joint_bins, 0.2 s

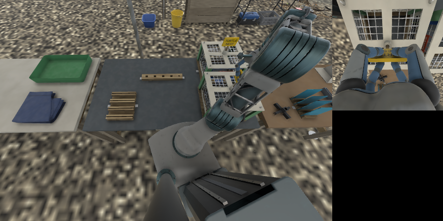R joints 77 -21 0 106 0 73 9, 275 -430 1047, 0 0 -100, 41 -91 0, 36, tips 0 -27 157, 27 0 157, 0 28 157, -27 0 158. Torso joints 583. Base. Camera -2 142 1533, 41 -15 -90, -34 -94 0

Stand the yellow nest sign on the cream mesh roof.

127 129 126 122 128 135 128 56 128 128 128 128 128 128 128 128 128 128 128 128 128 128 128 128
